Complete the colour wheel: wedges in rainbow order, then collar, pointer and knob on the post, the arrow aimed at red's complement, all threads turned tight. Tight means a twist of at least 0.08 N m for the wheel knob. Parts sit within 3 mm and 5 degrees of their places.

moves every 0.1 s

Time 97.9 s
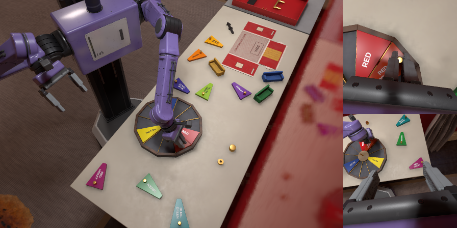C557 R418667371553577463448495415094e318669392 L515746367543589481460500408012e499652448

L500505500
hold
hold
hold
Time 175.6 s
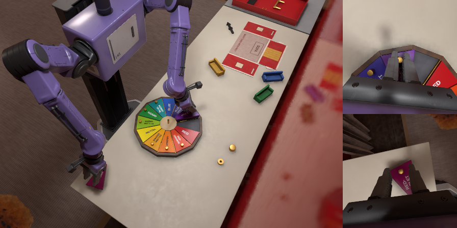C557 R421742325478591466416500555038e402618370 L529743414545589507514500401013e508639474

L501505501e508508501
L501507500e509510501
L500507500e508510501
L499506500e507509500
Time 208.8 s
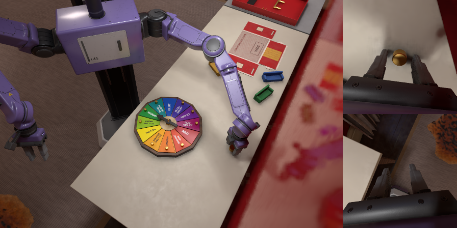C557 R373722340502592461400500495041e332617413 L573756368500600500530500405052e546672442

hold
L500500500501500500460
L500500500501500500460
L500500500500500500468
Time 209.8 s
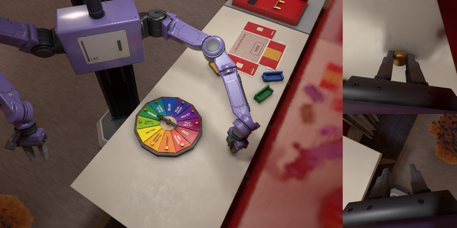C557 R373722340502592461400500495041e332617413 L573756368500600500530500405029e546673442

L497488502
L493474503
L485456507500502500500
L476445511500503500500
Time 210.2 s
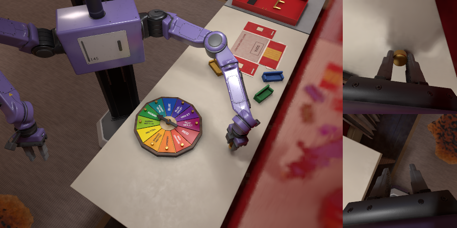C557 R373722340502592461400500495041e332617413 L571748369500600500529500404029e547669444

L462446517500505500500
L450453522500506500500
L439469526501507500500
L432482529501508500500
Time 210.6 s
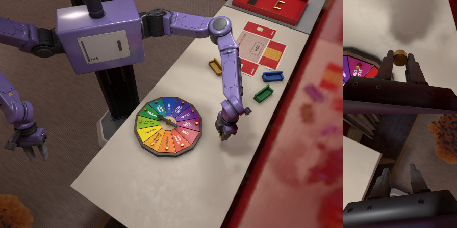C557 R373722340502592461400500495041e332617413 L556735375500600500523500403029e552660455

L429492530501508501500
L427497531501508501500
L427499531500508501500
L427500531500508501500
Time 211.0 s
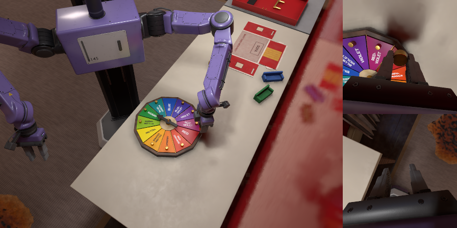C557 R373722340502592461400500495041e332617413 L534734383500600500515500401029e554657462

L427500531500508501500
L427500531501508501500
L428501530501508500500
L432504529501507500500
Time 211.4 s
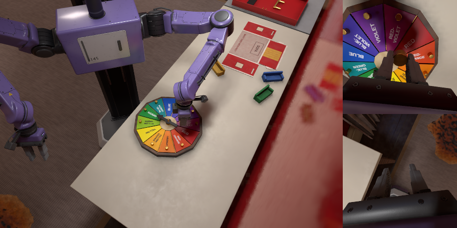C557 R373722340502592461400500495041e332617413 L512734392500600500506500400029e554656462

L443509524500506500500
L458513519500504501500
L475511511
L487507506
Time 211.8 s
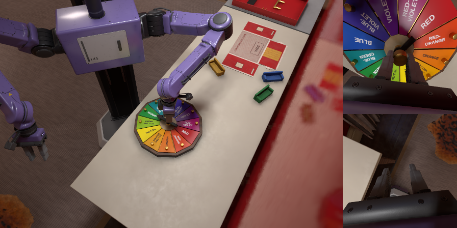C557 R373722340502592461400500495041e332617413 L499737397500600500502500400029e552656457

hold
hold
hold
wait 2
L501502500
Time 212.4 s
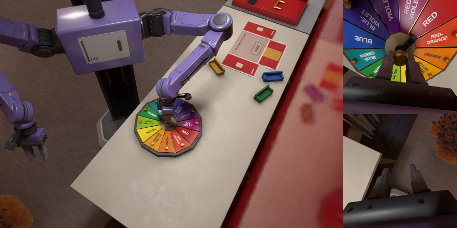C557 R373722340502592461400500495041e332617413 L498737398500600500502500400029e552656457

L501504500
L500505500
L500506500
L500506500
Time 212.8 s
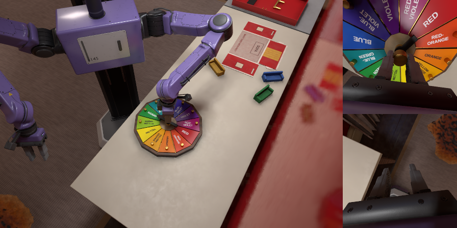C557 R373722340502592461400500495041e332617413 L498739398500600500502500400029e552657456

L500507500
L500507500
L500507500
L500506500
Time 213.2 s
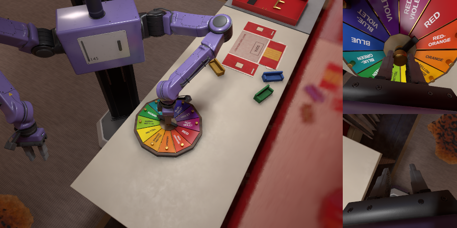C557 R373722340502592461400500495041e332617413 L498741398500600500502500400029e552658456

hold
hold
hold
L500501500500513500500
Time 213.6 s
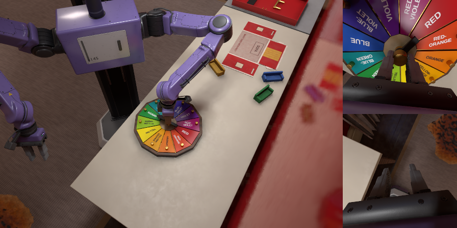C557 R373722340502592461400500495041e332617413 L498742398500600500502500400029e552658456

L500501500500528500500
L500501500500547500500
L500501500500561500500
L500501500500570500500
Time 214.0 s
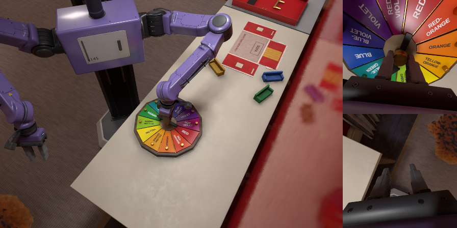C557 R373722340502592461400500495041e332617413 L498742398500600500457500410029e551657455

L500501500500574500500
L500501500500575500500e498495498
L500501499500576500500
L500501499500576500500
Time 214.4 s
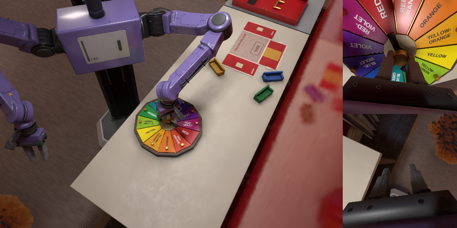C557 R373722340502592461400500495041e332617413 L498742398500600500409500458029e551654455

L500501499500576501500
L499501499500576501500
L499501499500576501500
L499501499500576501500
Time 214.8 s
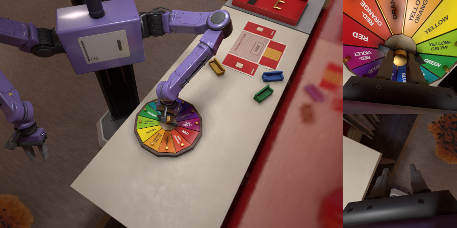C557 R373722340502592461400500495041e332617412 L498742398500600500411500545029e550652454

L499501499500576501500
L499501499500576501500
L499501499501576501500
L498501500501576501500
